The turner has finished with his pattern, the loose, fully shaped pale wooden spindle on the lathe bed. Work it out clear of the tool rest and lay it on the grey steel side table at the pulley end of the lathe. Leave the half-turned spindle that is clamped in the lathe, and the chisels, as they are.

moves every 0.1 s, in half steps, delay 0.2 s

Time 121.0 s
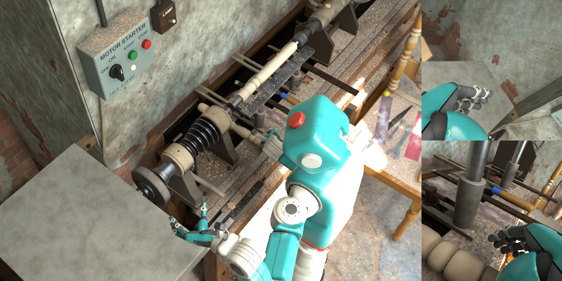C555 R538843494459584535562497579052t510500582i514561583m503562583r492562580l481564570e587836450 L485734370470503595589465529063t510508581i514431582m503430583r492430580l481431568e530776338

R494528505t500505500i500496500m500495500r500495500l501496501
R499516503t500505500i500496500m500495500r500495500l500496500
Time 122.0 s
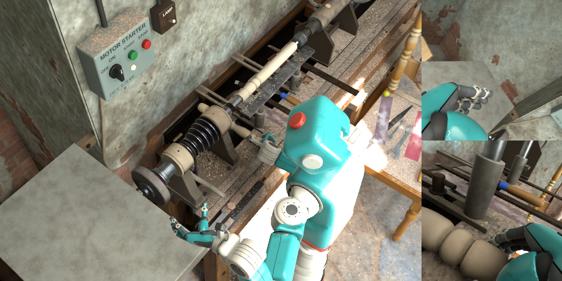C555 R537848496459584537562495578030t510508582i514548583m503547583r494557579l482547572e588836453 L485734369470502595589465529063t510508581i514431582m503430583r492430580l481431568e530776338

R500504500m500495500l500494500
R500502500t501510499i500492499m500497499r498498501l500497500
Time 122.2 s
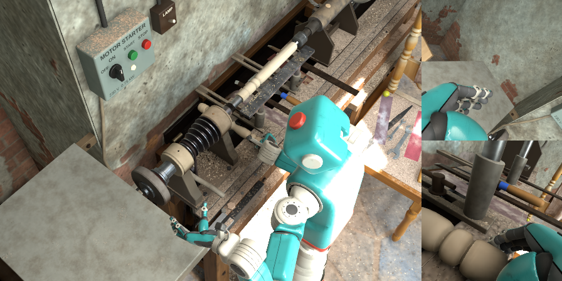C555 R537848496459584537562495578029t510507582i514548583m503545583r494557579l481544572e588836453 L485734369470502595589465529063t510508581i514431582m503430583r492430580l481431568e530776338

Rt502528492i500483495m500493496r498496501l501497499
Rt505540481i499476491m500489494r498493500
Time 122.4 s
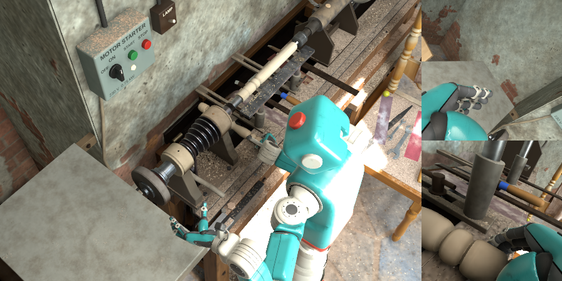C555 R537848496459584537562496579028t510508582i514548583m503545584r494557579l481542573e588836453 L485734369470502595589465529063t510508581i514431582m503430583r492430580l481431568e530776338

R500500500t506541478i499475489m500488494r498492500
Rt506540478i498473488m500487495r498491500l500497499
